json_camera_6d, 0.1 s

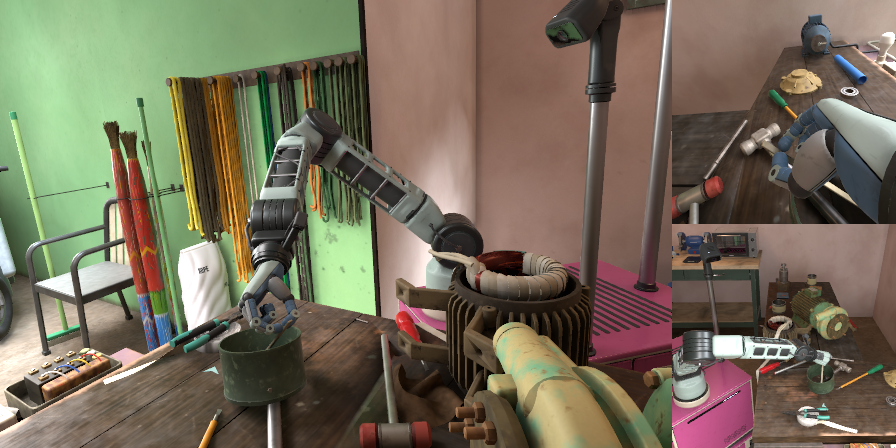R -75 153 618, 55 75 -37, -75 24 -62, 0, tips 14 29 90, 16 45 92, 6 37 55, -8 35 49, -18 34 45. Camera 419, -7 -97 -24
{"arm": {"position": [-0.075, 0.153, 0.618], "rotation": [0.372, -0.614, -0.696, -0.749, 0.243, -0.616], "gripper": 0.000, "thumb": [0.014, 0.029, 0.090], "index": [0.016, 0.045, 0.092], "middle": [0.006, 0.037, 0.055], "ring": [-0.008, 0.035, 0.049], "little": [-0.018, 0.034, 0.045]}}

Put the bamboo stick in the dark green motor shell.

{"arm": {"position": [-0.075, 0.153, 0.618], "rotation": [0.372, -0.614, -0.696, -0.749, 0.243, -0.616], "gripper": 0.002, "thumb": [0.014, 0.026, 0.090], "index": [0.015, 0.047, 0.092], "middle": [0.005, 0.037, 0.056], "ring": [-0.008, 0.035, 0.050], "little": [-0.018, 0.034, 0.045]}}
